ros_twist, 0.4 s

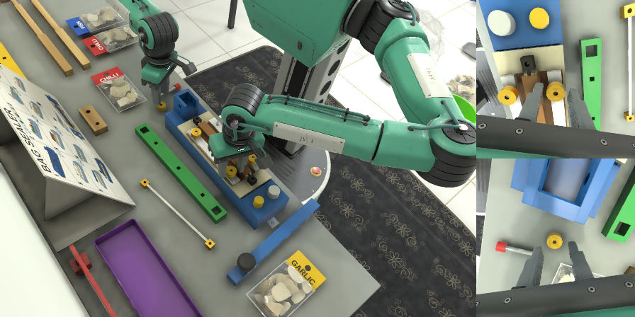R 472 -117 57, 0 0 -100, 92 39 0, 36. L 524 195 93, -1 0 -100, 92 -40 -1, 36. Base. Camera 966 497 854, -50 -33 -80, -68 72 13

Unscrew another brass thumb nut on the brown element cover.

right_twist: {linear: {x: 0.000, y: 0.000, z: 0.000}, angular: {x: 0.00, y: 0.00, z: 0.00}}
right_gripper: {position: 0.036}
left_twist: {linear: {x: 0.000, y: 0.002, z: 0.000}, angular: {x: -0.03, y: 0.01, z: -2.25}}
left_gripper: {position: 0.036}
cmd_vel: {linear: {x: 0.000, y: 0.000}, angular: {z: 0.000}}
